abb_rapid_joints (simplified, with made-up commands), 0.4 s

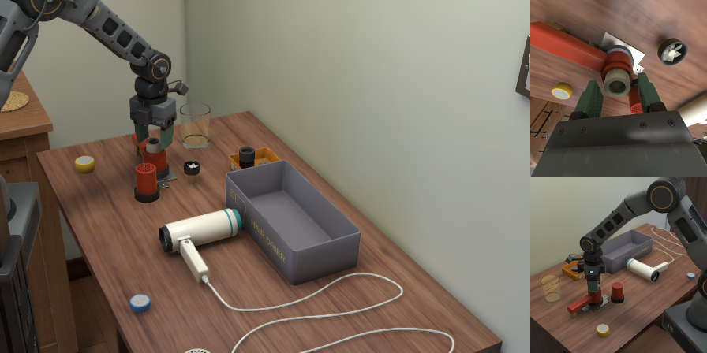R joints 51 32 105 0 44 -19, 348 -350 102, 0 0 -100, -52 -85 0, 56. Torso joints 522. Base. Camera -1198 -422 919, 85 -11 -51, -11 -99 3
MoveAbsJ [50.6,31.5,104.5,0.1,44.2,-19.2], v10, fine, tool0;
g_MoveTo 55.7;
Set_torso [521.5];
Set_base [0.0,0.0,0.0];

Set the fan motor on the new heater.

MoveAbsJ [57.3,35.1,95.4,0.1,49.5,-30.2], v200, fine, tool0;
